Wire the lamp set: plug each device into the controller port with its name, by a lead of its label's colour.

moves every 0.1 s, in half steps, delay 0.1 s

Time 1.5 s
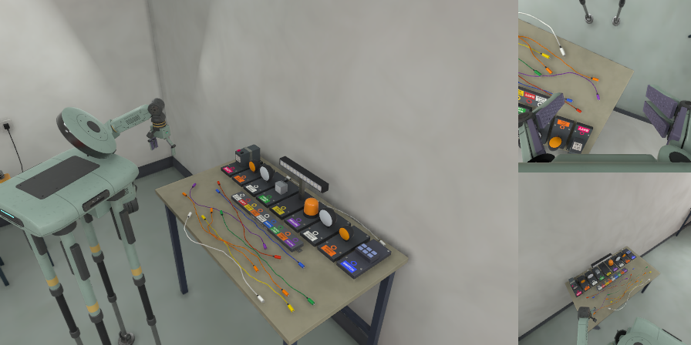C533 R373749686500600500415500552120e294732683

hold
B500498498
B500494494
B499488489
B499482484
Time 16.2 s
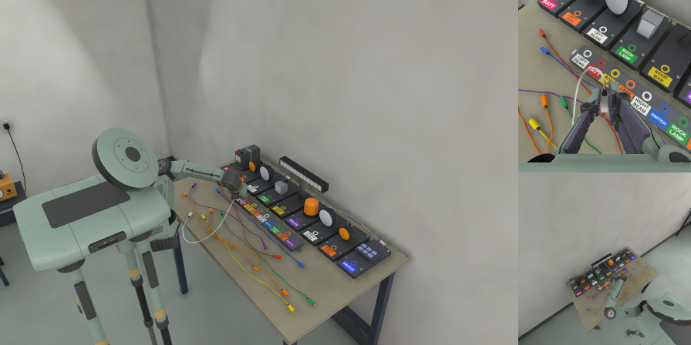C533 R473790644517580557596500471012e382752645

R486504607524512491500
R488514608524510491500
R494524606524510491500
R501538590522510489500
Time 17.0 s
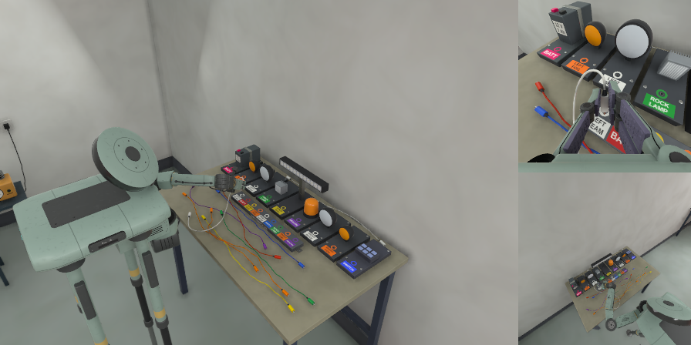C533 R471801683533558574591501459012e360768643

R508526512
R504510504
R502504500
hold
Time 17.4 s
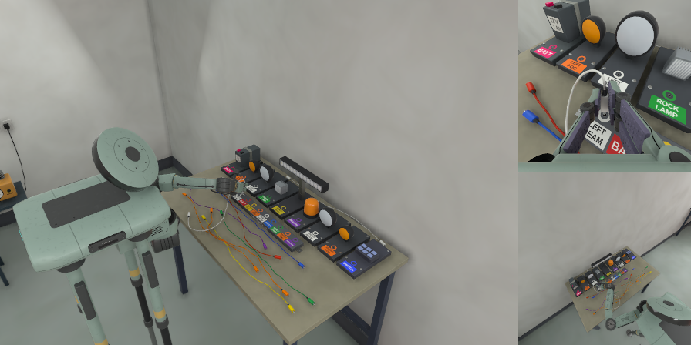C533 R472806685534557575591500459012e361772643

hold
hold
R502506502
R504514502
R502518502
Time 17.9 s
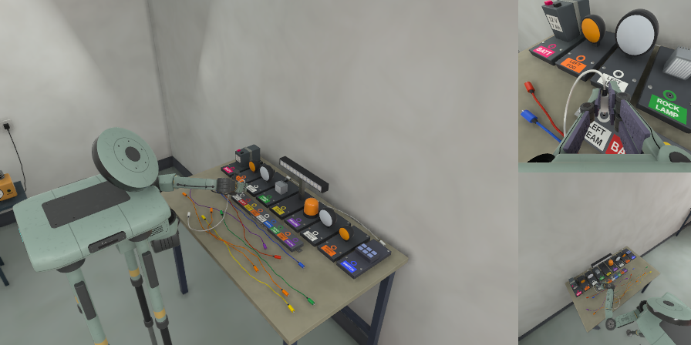C533 R472807686534557575591500459012e361772644

R500514500
R500510500
R500510498
R500508498
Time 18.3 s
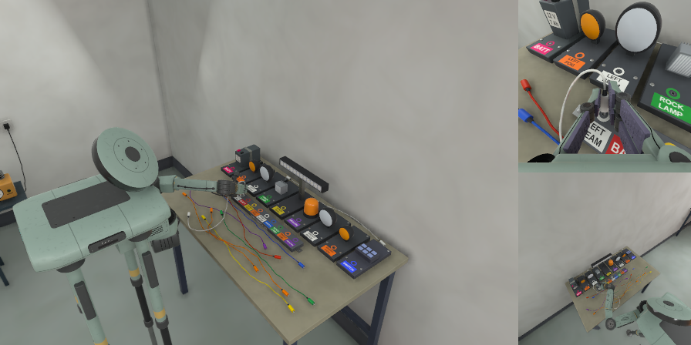C533 R473809686534557575591500459012e362774644

R498508494
R496508490
R496508486
R493508484
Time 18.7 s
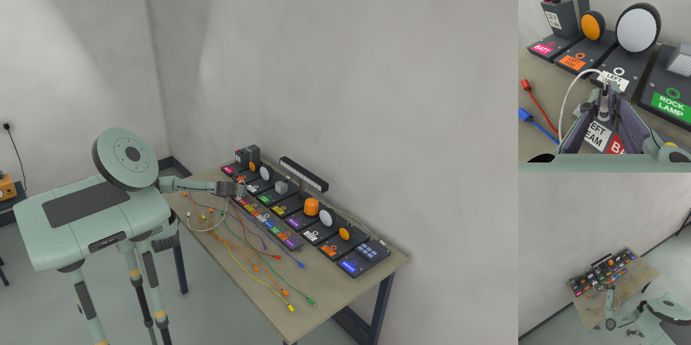C533 R472809686534556576591500459012e361774644

R491508482
R491510482
R493512484
R496510490
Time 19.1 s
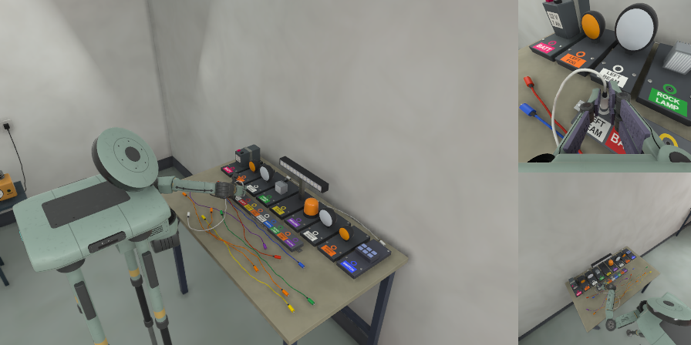C533 R471809683534556576591500459012e360774643

R498510492
R498510494
hold
hold
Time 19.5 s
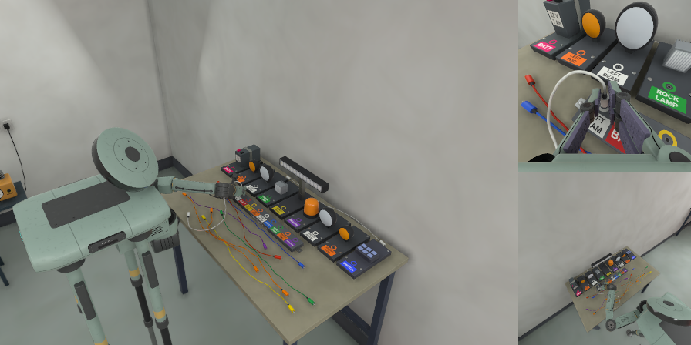C533 R471809682534556576591500459012e360774643

hold
R500514500
R500520500
R500522500
R502524500
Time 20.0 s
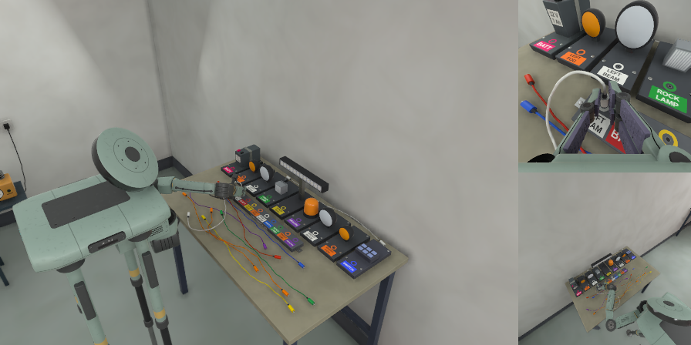C533 R471809682534556576591500459012e360774643

R502522500
R502524500
hold
hold
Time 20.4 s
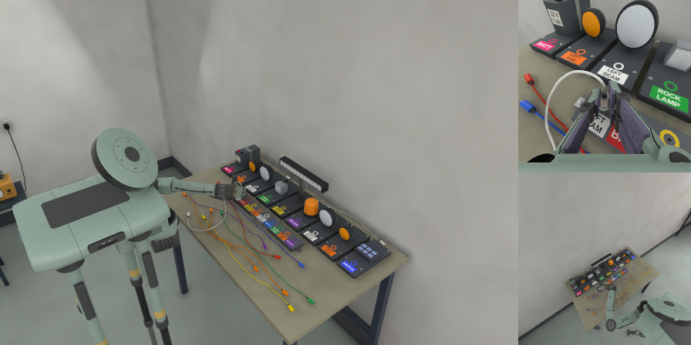C533 R471810682534555576591500459012e360775643

hold
R502516500
R502508500
R502502500
R502498500
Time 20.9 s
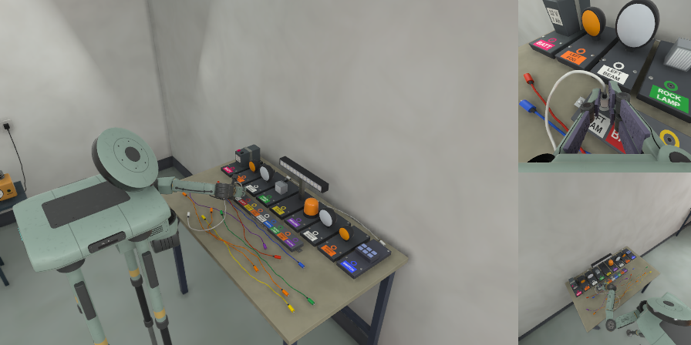C533 R471810682534556575591500459012e360775643

R502496500
hold
hold
R500496500500502500512
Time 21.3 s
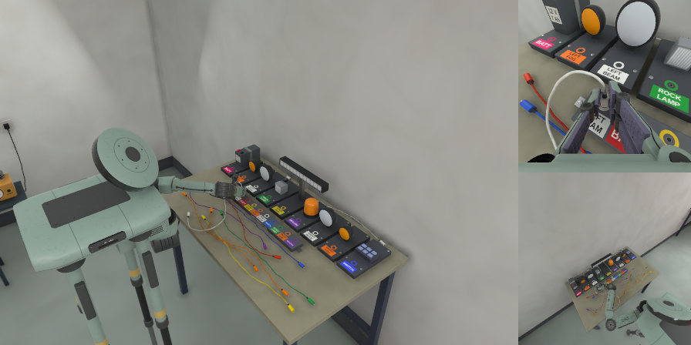C533 R471810682533558575591500459012e360774643

hold
hold
hold
R500502500
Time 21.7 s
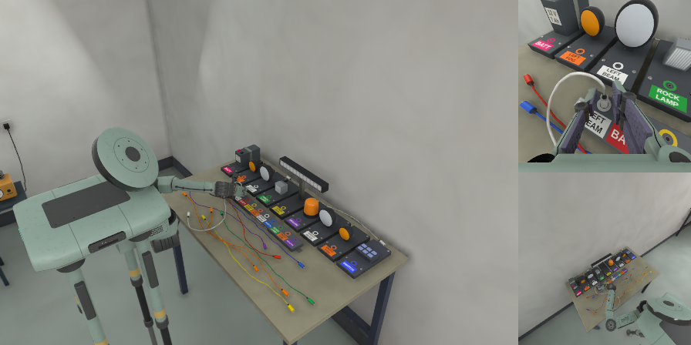C533 R471809682534558574591500458024e360773643

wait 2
R494490486
R487476472
R483458463496498502500
R483446461492494504500
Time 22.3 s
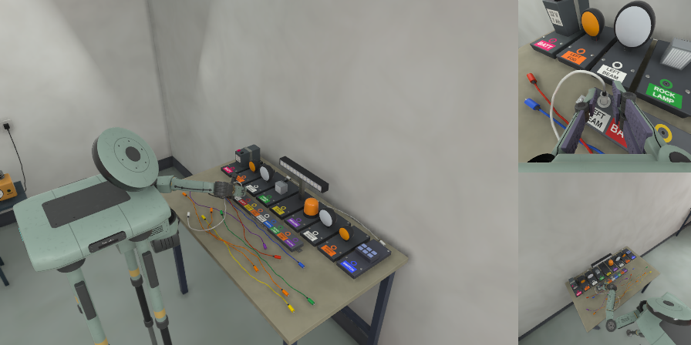C533 R469807679534558574591500458024e358772642

R487438458482488507500
R492436456474484511500
R504448444468482511500
R518462431468480511500e574448511
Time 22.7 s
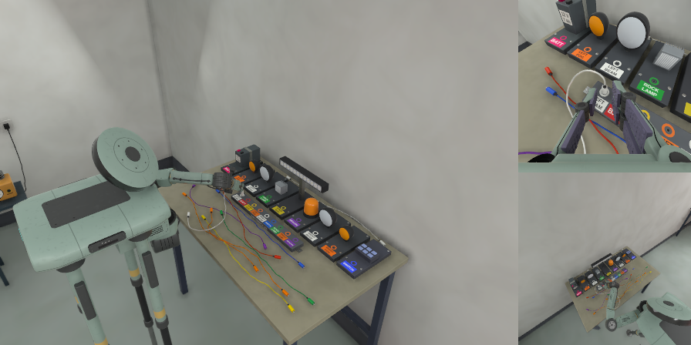C533 R466794670526567569594500465024e362763642

R529474427470478509500e586454511
R533482425472476507500e588464509
R535492423474474505500e582448497
R537496423474474505500e578446489
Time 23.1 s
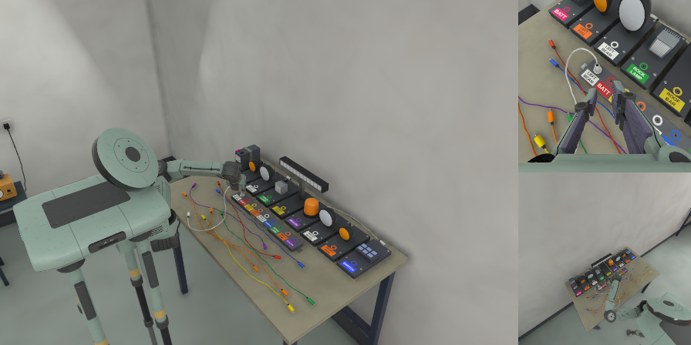C533 R472788654511583555598500480024e379753644

R537498425476472503500e578466491
R539500425478472501500e578486495
R539500425478470499500e576494495
R537500427480470499500e570494492
